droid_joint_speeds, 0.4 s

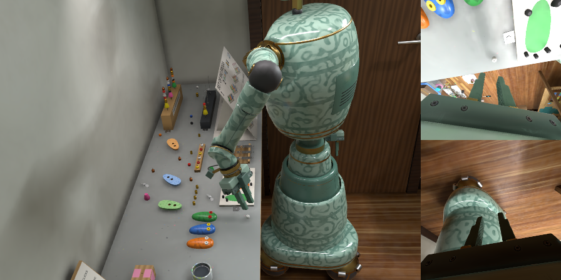R joints 6 35 -78 44 -81 27 -156, 52 -325 470, -23 30 -93, -80 -60 1, 30. L joints 65 137 -124 118 94 -61 5, -86 549 874, -38 -4 -92, 9 -100 0, 26. Torso joints 341. Base. Camera -776 1351 1866, 59 -58 -56, -75 -66 -11

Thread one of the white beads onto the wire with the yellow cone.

[0.00, 0.03, -0.02, 0.05, -0.02, -0.02, 0.05, 0.73, 0.00, -0.23, -0.19, -0.11, -0.15, 0.26, 0.09, 0.77, -0.004, 0.000, 0.000, 0.000]
